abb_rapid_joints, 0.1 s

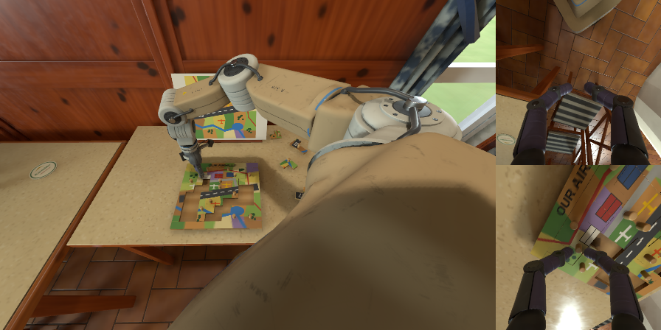R joints 85 18 -111 60 -66 6 -28, 478 -246 46, 2 0 -100, -95 30 -2, 17, tips 0 -17 146, 0 16 146. L joints 110 65 -118 131 -77 0 124, 280 373 147, 0 0 -100, -87 49 0, 18, tips 0 17 146, 0 -17 146. Torso joints 530. Base. Head -51 52. Camera 67 -57 612, 38 -48 -79, -78 -63 0
T_ROB_R: MoveAbsJ [85.4,18.0,-111.3,60.4,-66.2,5.7,-27.8], vmax, fine, tool0;
T_ROB_R: g_MoveTo 16.7;
T_ROB_R: Set_thumb [0.0,-17.0,145.7];
T_ROB_R: Set_index [0.0,16.2,146.2];
T_ROB_L: MoveAbsJ [110.1,65.1,-117.5,130.6,-77.1,-0.4,124.0], vmax, fine, tool0;
T_ROB_L: g_MoveTo 18.0;
T_ROB_L: Set_thumb [0.0,17.3,145.8];
T_ROB_L: Set_index [0.0,-17.3,146.1];
Set_torso [529.9];
Set_base [0.0,0.0,0.0];
Set_head [-51.0,52.0];

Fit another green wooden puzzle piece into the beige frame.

T_ROB_R: MoveAbsJ [88.2,21.6,-109.5,67.4,-69.5,4.7,-25.3], vmax, fine, tool0;
T_ROB_R: g_MoveTo 18.1;
T_ROB_R: Set_thumb [0.0,-17.8,145.7];
T_ROB_R: Set_index [0.0,16.4,146.1];
T_ROB_L: Set_thumb [0.0,17.1,145.9];
T_ROB_L: Set_index [0.0,-17.2,146.2];
Set_head [-50.8,52.0];
